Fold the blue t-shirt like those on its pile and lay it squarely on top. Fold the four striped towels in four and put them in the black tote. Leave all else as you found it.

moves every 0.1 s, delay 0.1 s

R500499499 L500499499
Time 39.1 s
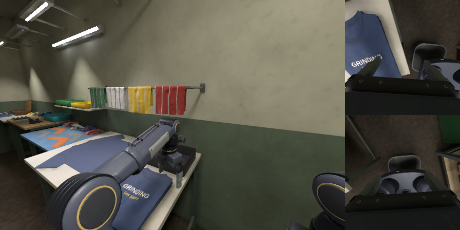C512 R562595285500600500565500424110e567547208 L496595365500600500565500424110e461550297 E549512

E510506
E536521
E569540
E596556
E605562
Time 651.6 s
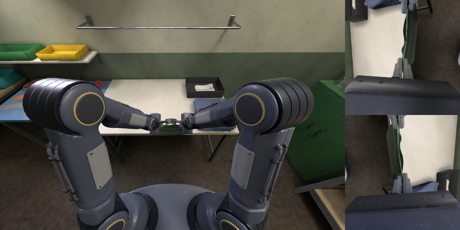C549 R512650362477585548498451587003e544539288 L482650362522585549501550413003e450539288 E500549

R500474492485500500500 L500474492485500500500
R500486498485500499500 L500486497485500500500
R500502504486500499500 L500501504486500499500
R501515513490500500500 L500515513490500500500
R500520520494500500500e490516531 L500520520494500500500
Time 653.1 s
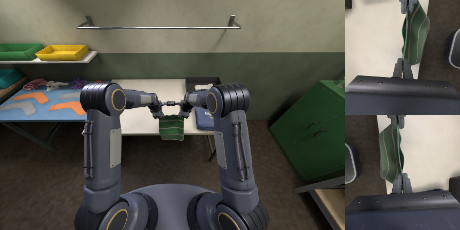C549 R512667394478593530498469595003e537562317 L482667394522593531501531405003e451562318 E500549

R500518527505500500500 L499518527504500500500
R500517527505500501500 L500517527505500500500
R500516529505500501500 L500516529506499500500e507526517
R500515529506501500500 L500515529506500500500
R500514529507501500500 L499514529506500500500
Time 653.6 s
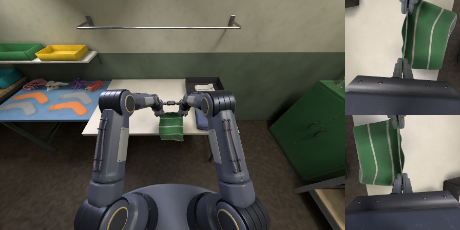C549 R511677410477590538499461592003e537576326 L482677410522590539501539408003e453575327 E500549

R499513529507500500500 L499513529507500500500
R500512527506500500500 L500511527506500500500
R500510523505500500500 L500509523505500500500
R500507518504500500500 L500507518505500500500
R499504512504500500500e496516505 L500504513
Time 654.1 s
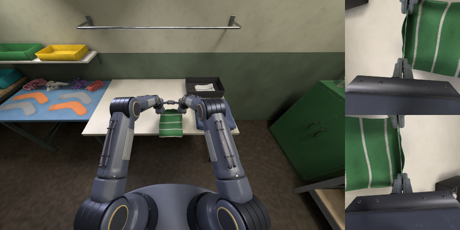C549 R511683424477586546498452588003e537589332 L481683423522585547501548412003e454588332 E500549

R500501506e496510503 L500501507502500500500
R500499502
L500499499
hold
hold
R500496494499500500500 L500496494499500500500
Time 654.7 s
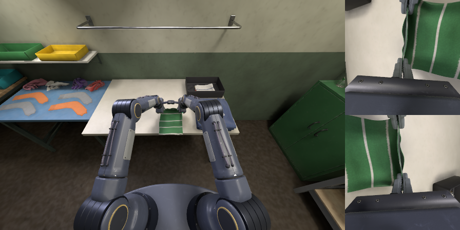C549 R511683426477585548498450587003e536591332 L481684426522585549501550413003e454590333 E500549

R500492487498500500500 L500492487498499500500
R501486479496500500500 L500486479496499500500
R501482473494500500500 L501482473494500500500
R501481471494500501500 L500480471494500500500
R500480471494500501500 L500480471494500500500
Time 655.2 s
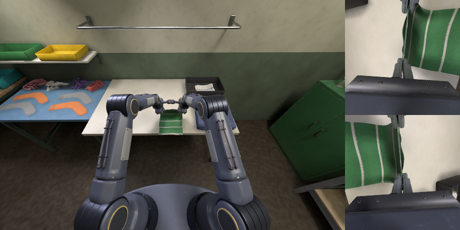C549 R512677415477588542499457590003e537579328 L482676415522588542502543410003e453578328 E500549

R500479470494500500500 L500480471494500500500
R501479471494500500500 L500479471494500500500
R501480472495500500500 L500479472495500500500
R500478472495500500500 L501478472496500500500e502477483
R500477473496500499500 L501478472496500500500
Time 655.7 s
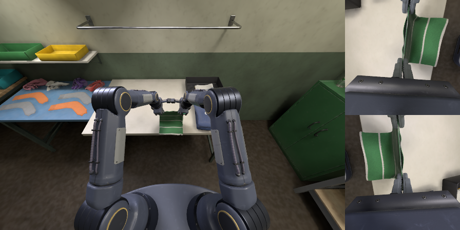C549 R512665400477592533499466594003e538564319 L482665400522591534502534406003e452564319 E500549

R501477473496499499500e498479482 L501477473495500500500
R501478472496499500500e499480481 L500477473495500500500
R500479473496500500500e501482482 L500479473496500500500
R500477475497500500500e503482481 L501478474
R501475475498500500500 L501475474498500500500
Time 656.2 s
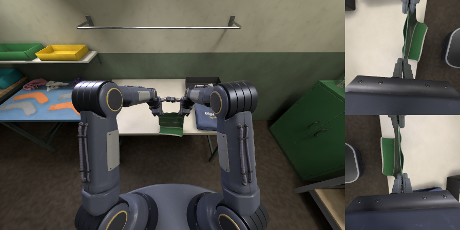C549 R512653386477594527498472596003e539553308 L482653386522593528502528404003e451552308 E500549

R501476474 L501476474
R500478473499500500500 L500478473
R500485470 L500484471499500500500
R500492467499500500500 L501491468
R501502474498500500500 L501503474
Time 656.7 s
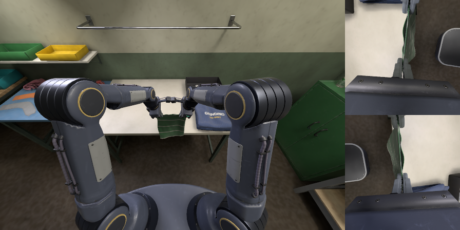C549 R512644371477594526499473596003e542543295 L482644371522594526502526404003e448543295 E500549

R501513485 L500514485498500501500
R500521501 L500521501
R500524514 L500524513500500500500
R500521522501500500500 L500521522
R499517526502500500500 L499516526502500500500
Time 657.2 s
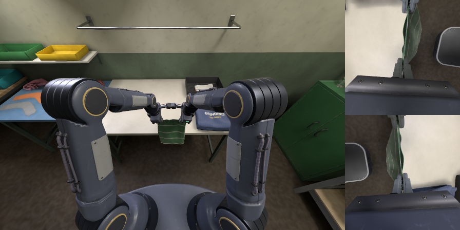C549 R512654373477594524499475597003e541547302 L482654373522594525502525403003e449547302 E500549

R499515528502500500500e492519523 L499515528503500500500
R500515528502500500500e492520523 L500515529
R500517529503500500500 L500517529503500500500
R499518528504500500500 L500518527504500500500
R500519527504500500500 L499519526504500500500
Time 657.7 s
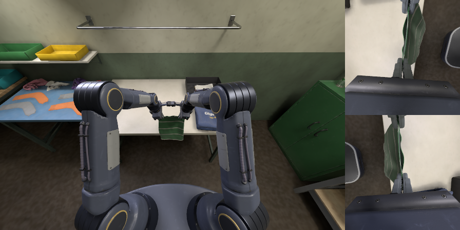C549 R512664389477593528498471596003e538558314 L482664389522593529502530404003e451558314 E500549

R500518526504500500500 L499518527504500500500
R500518526505500500500 L500518527504500500500
R500518527505500500500 L500518527504500500500e506525518
R500517528505500501500 L500517528505500500500
R499516530506500501500 L499516529507500500500
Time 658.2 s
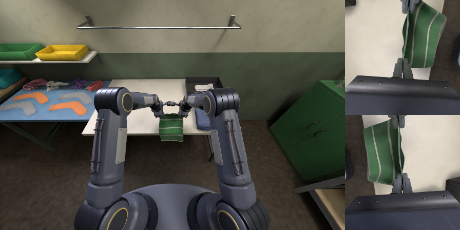C549 R512674405477591535498463593003e538571324 L482674404522591536502536407003e453571324 E500549

R499515529507500500500 L499515529508500500500
R500514528507500500500 L499514529507500500500
R500513527507501500500 L500512527506500500500
R500510524506501500500 L500510523506500500500
R500507518505500500500 L500508518505500500500
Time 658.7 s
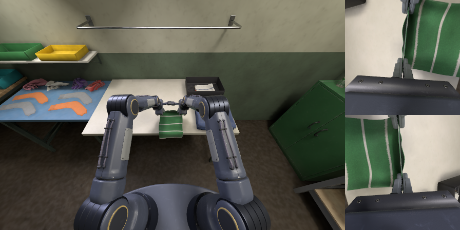C549 R511682420477586546499453588003e537585331 L481682419522586546501547412003e454584331 E500549

R500505512 L500505513504500500500
R500502506502500500500 L500501507
R500500502
L500499499
hold
hold
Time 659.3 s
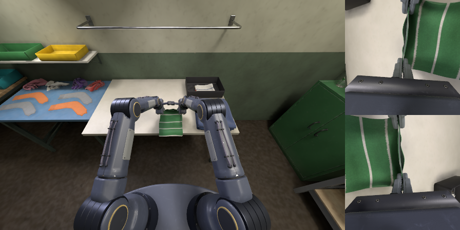C549 R511684424477585548499450587003e537589332 L481684423522584549501550413003e454588332 E500549

hold
R501499500501500500500 L500499500501500500500
L500499501
R500499501502500501500 L500499502501500500500
hold
R500498500501500500500 L500499500501500500500
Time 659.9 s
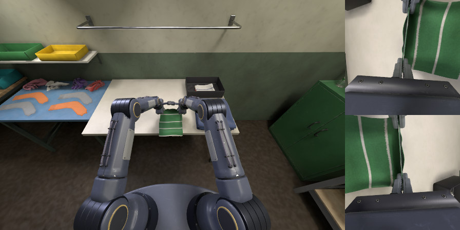C549 R511684425476583550499448586003e538589332 L481684424522584550501551414003e454588333 E500549

hold
L500499499
hold
hold
hold
R500498496501500500500 L500497496501500500500
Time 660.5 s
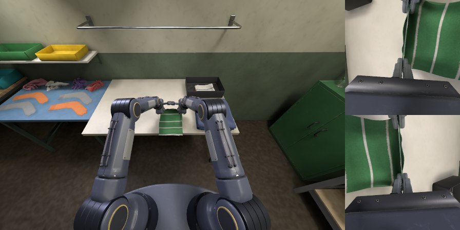C549 R511683425476583550499448586003e538589332 L481684425522584550501551414003e454588333 E500549

R500495492502500500500 L500495492502500500500
R500492488503500500500 L500492489503500500500
R500492486503500500500 L501491487504500500500
R501493485504500500500 L500492486504500500500
R501493485504500500500 L500494485504500500500
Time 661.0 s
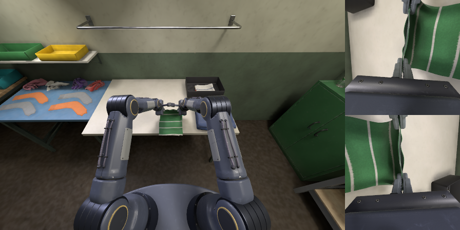C549 R511681419476581554499444583003e540581330 L481680419522581555502556417003e453581330 E500549

R500494484504500500500 L500494485504500500500
R500495484504500500500 L501495484504500500500
R500497484504500500500 L501497485504500500500
R501498484505500500500 L500498485505500500500
R501500485505500500500 L500499484505500500500
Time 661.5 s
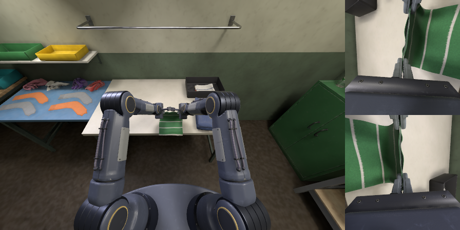C549 R511679411476576561499437578003e544575327 L481679411522576561501563422003e452574326 E500549

R500501485506500500500 L500500484506500500500
R500502485506500500500 L500502484506500500500
R500502486506500500500e513502502 L501503485506500500500
R500503486506500500500 L501504485506500500500
R501505487505500500500 L500505485506500501500e499503502
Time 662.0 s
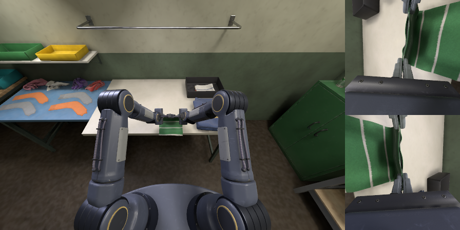C549 R512680403477569569499429571003e549574327 L482680403522569569502571429003e452573325 E500549

R500506486505500501500 L500505485506500501500e499504502
R500505486506500501500 L500505486505500500500e501505503
R500505487506500500500 L501506485505500500500
R500506487506500500500 L500506485506500500500
R500506487506500500500 L500506486507500500500
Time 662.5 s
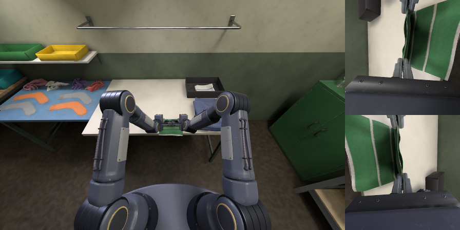C549 R512684397476561575499422563003e553578329 L482684396521561576501578437003e453575327 E500549

R500506487507500500500 L500506486507500500500
R500506488507500500500 L500506487507500500500
R500507488507500500500 L500507487507500500500
R500508487507500500500 L500508487507500500500
R501508488507500500500 L500508488507500500500
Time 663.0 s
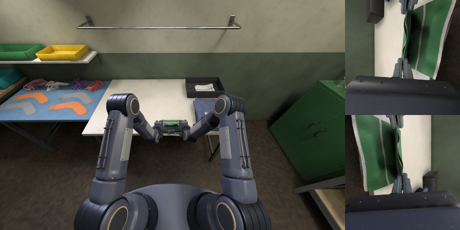C549 R512688390476552582499415553003e553585332 L482688389521551583501585448003e455581330 E500549

R501508488508500500500 L500508488507500500500
R500509488508500500500 L500509487507500500500
R500509488508500501500 L500509487508500500500
R500508488508500501500 L500508488508500500500
R500508488509500500500 L500508488509500500500
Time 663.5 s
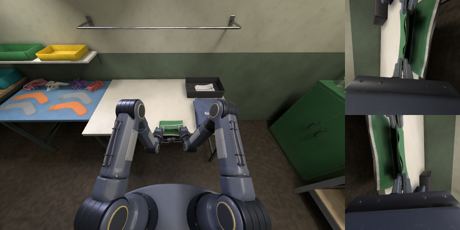C549 R512693384476539589500408540003e551596335 L482693382521539590501592460003e458592334 E500549

R500508489509500500500 L500508488509500500500
R500507490508500500500 L501507490509500500500
R500505492507500500500 L501506492507500500500
R501505493506501500500 L500505493505500500500
R500503495504501500500 L499503495504500500500
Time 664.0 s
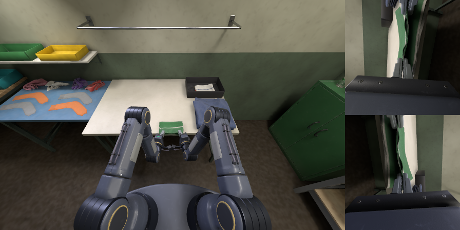C549 R512697379476527593500404527003e548607337 L482697378521527594501596472003e462604336 E500549

R500501497502500500500
hold
hold
hold
R500499499500500500513 L500499499500500500513
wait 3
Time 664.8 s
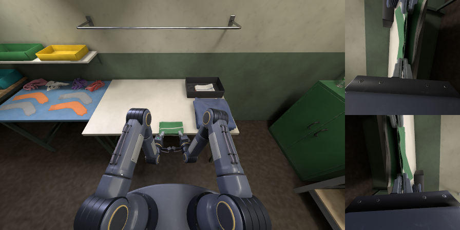C549 R512697379476525594500403526003e548609338 L482697377521525594501597474003e462606336 E500549

hold
hold
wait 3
R499500496500500500503 L500499497500500500503
R499500492500500500506e504502500 L500499494500500500507e497501501
R500500488e502505500 L501500490
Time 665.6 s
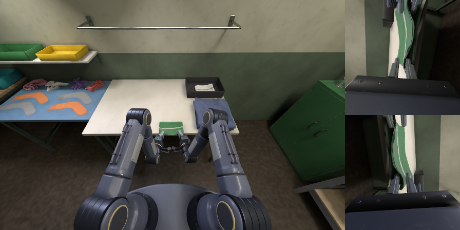C549 R512697378476525594500403526018e548609338 L482697377521525594501597474016e462606336 E500549

R501500485500500500508e499505500 L500500487500500501515
R500500484e498506500 L500501486
R500501484501500500511 L500501486501500500510
R500504486 L501504485502500500500
R500506488502500500510 L501506487502500500511
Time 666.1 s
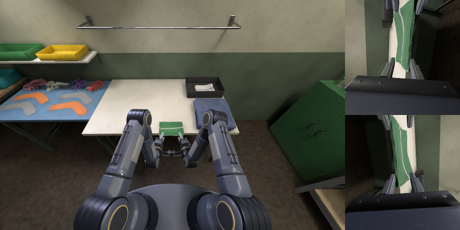C549 R512698370476525594500403525041e547612338 L482698370521525595500597475041e463609336 E500549

R500507490504500500500 L500507491503500500500
R500507494504500500505 L499507494504500500504
R500506496503500500500 L500506496504500500500
R500504498503500500500 L500504498
L500502498501500500500
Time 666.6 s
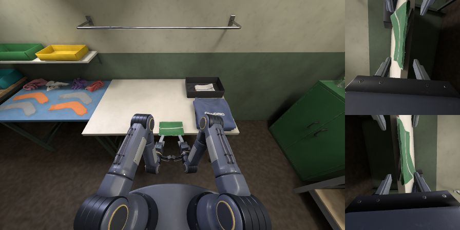C549 R512702367476519595500402520056e545620338 L482701366521519596500598480056e464617336 E500549

R500500499 L500500499
hold
hold
R500500503502500500500 L499500502502500500500
R499501506504500500500 L498501506504500500500
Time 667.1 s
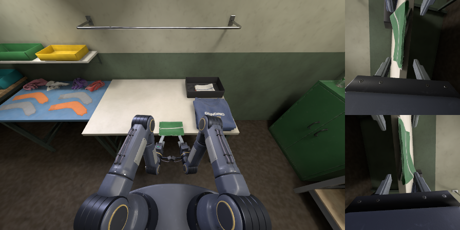C549 R512702367476517595500402518056e545621338 L482702367521518596500598482056e465618337 E500549

R499501510506500500500 L498502510506500500500
R500501512507500500497 L498502512508500500497
R500500513506500500500 L498501513506500500500
R499500513504500500500 L499500513504500500500
R499500512502500500500 L500499512503500500500
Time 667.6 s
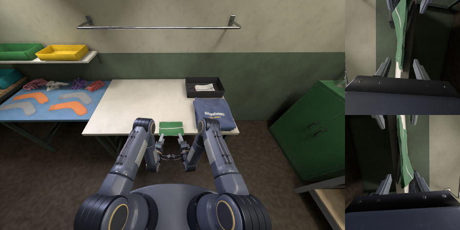C549 R512703374476507597500400508053e544625337 L481703374521507598500600493053e465623336 E500549

R500500510502500500500 L500499510
R500499508 L500499507501500500500
R500499505 L500499505
hold
R500499500
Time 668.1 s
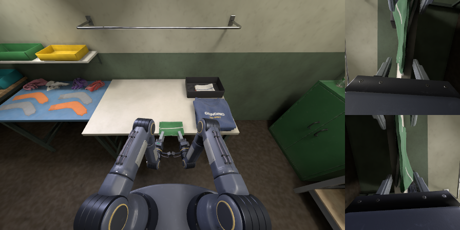C549 R512703378476506597500400506053e544625337 L481703378521505598500600495053e464623336 E500549

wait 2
R500499499500500500492 L500499500500500500492
R500498498499500500477 L500499500499500500478
R500498498498500500500 L500498499498500500500
R500498498498500500470 L500497499497499500470
R500497498498500500500 L500497499497499500500
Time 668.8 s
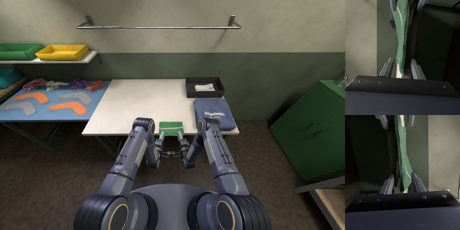C549 R512703378476508597500400508029e544624338 L481703378521507598500600492029e464621336 E500549

R500497498497500500494 L500497499498500500494
R500497499 L500498499498500500500
R500498499498500500500 L499498499498500500500
hold
L500499499
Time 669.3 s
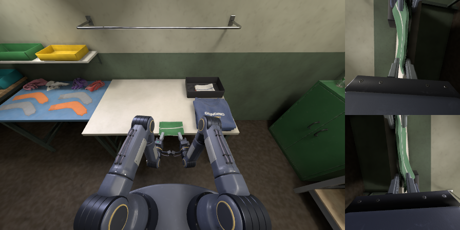C549 R512702378476512596500401512016e545621338 L481702378520512597500599488016e464618337 E500549

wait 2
R500499499500500500496 L500499499500500500496
hold
R500499499500500500496 L500499499500500500496
R500499500501500500497
L500499499500500500497
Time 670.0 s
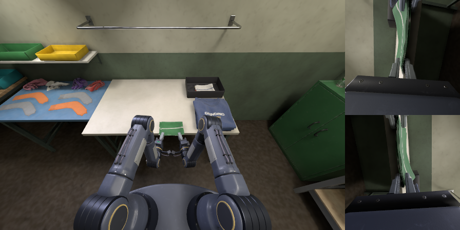C549 R512702378476512596500401512008e545621338 L481702378520512597500599488012e464618336 E500549

R500499499500500500497
L500499499501500500497
hold
L500500499500500500500
R500500499500500500497
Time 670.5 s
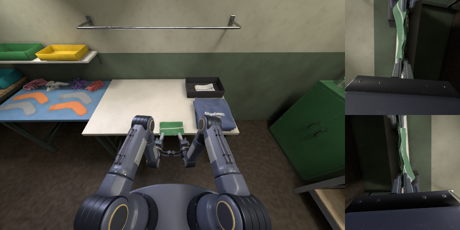C549 R512701378476512596500401512005e545621338 L481702378520511597500599489004e464619336 E500549

hold
hold
R500499499500500500505
hold
hold
hold
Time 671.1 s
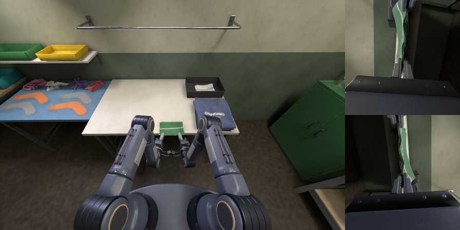C549 R512701378476512596500401512004e545621338 L481702378520511597500599488004e464619336 E500549

hold
hold
R500496500496500500500e507489501 L500495500496500500500
R500491501492500500500 L500490500492500500500
R500485502488500499500 L500485501488500499500
R500481502485499499500 L499481501485501499500
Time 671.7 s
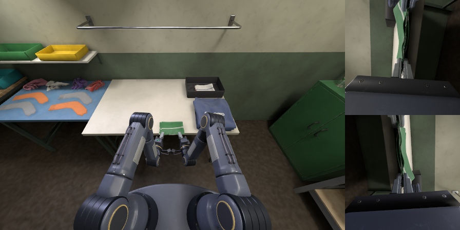C549 R512698378476522595499403523004e547611338 L481698378520522595501597477004e462608336 E500549

R500478503483500500500 L499478502483501500500e486445492
R500476503483500500500 L500475503483500500500
R500474504484500499500 L500474504484500500500
R500472506485500499500 L500472506484500500500
R499471507485500500500 L499470507485500500500
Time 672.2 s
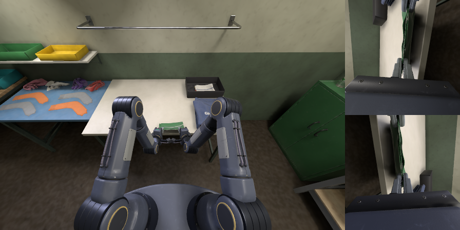C549 R512685381476550584499414551004e553582331 L481685381521550584501586449004e456578329 E500549

R500470506485500500500 L500470506485500499500
R500469504485500500500 L500470504485500500500
R500469502485500500500 L500469502485500500500
R500470499486500499500 L500469499486500500500
R500469497487500499500 L499469497487500500500
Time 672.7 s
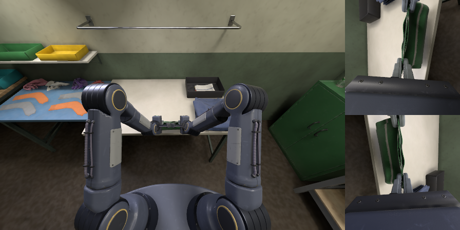C549 R512669383477570567499431572004e552559316 L481669383522570568501569428004e451557313 E500549

R500467496488500500500 L499468496488500500500
R500468496488500500500 L500468495488500500500
R500468495488500500500 L500467495488499500500
R500468495488500500500 L500467495488499500500
R500472494490500499500 L501472494490500500500
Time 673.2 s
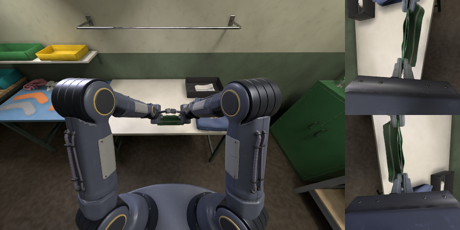C549 R512651382476583550499448586004e539546299 L481651381522583551502552415004e453545299 E500549

R500476494491500499500e482494484 L500477495491500500500
R500482495493500499500e488497490 L500483495493500500500
R500488497496500500500e494498495 L500487496496501500500
R501494498498500500500 L500493498498500500500
hold
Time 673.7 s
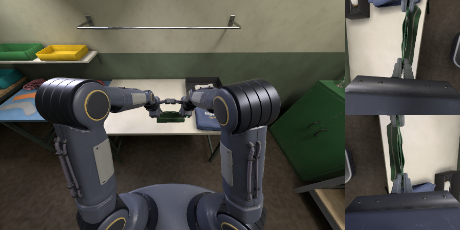C549 R512643380477588541498458591004e534544293 L481643379522588542502542409004e453543294 E500549

hold
hold
hold
hold
hold
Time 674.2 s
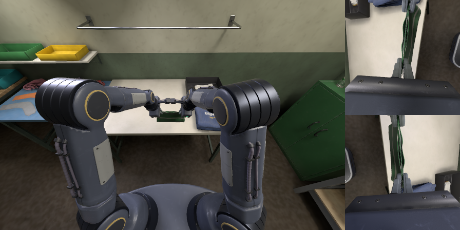C549 R512643380477588541498458591004e534544293 L481643379522588542502542409004e453543294 E500549

hold
hold
hold
hold
hold
